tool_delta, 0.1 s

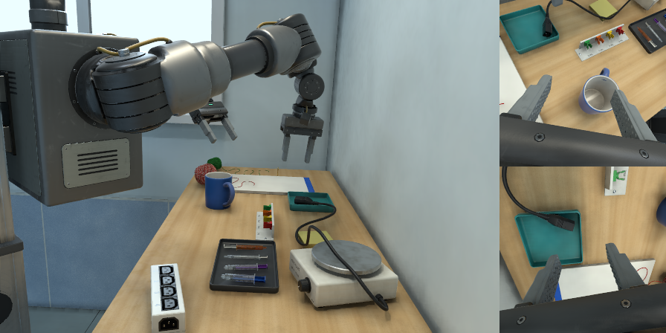R 144 249 1146, -9 99 9, -99 -8 -15, 57. L -72 208 1211, 52 71 -48, -68 0 -74, 76. Base. Camera 407, 1 24 97, 100 -4 0

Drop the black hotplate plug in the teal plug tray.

R502507492499501500500 L499500500 B500500500
